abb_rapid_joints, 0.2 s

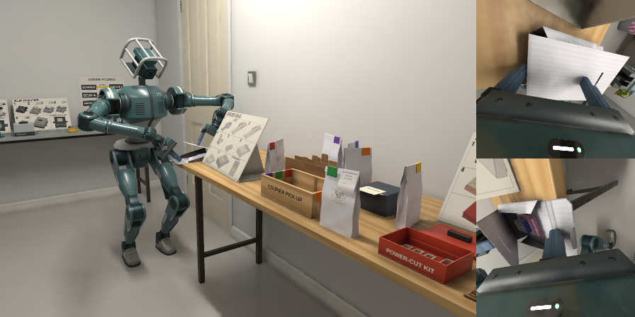R joints 76 37 -97 98 -76 37 -128, 457 5 15, 5 71 -70, -5 -70 -72, 0. L joints 89 54 -99 98 -67 63 -148, 467 174 59, -4 -49 -87, -6 -87 49, 104. Torso joints 279. Base. Camera 2108 -826 435, -78 58 -22, 60 80 0
T_ROB_R: MoveAbsJ [76.4,36.6,-96.7,98.5,-76.1,36.8,-127.9], vmax, fine, tool0;
T_ROB_R: g_MoveTo 0.0;
T_ROB_L: MoveAbsJ [89.4,53.9,-99.0,97.9,-66.7,63.1,-148.0], vmax, fine, tool0;
T_ROB_L: g_MoveTo 103.6;
Set_torso [279.1];
Set_base [0.0,0.0,0.0];

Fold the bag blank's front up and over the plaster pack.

T_ROB_R: MoveAbsJ [76.2,36.1,-97.1,97.8,-76.4,36.8,-127.8], vmax, fine, tool0;
T_ROB_L: MoveAbsJ [93.4,48.0,-102.8,99.7,-75.7,66.4,-136.9], vmax, fine, tool0;
T_ROB_L: g_MoveTo 103.4;
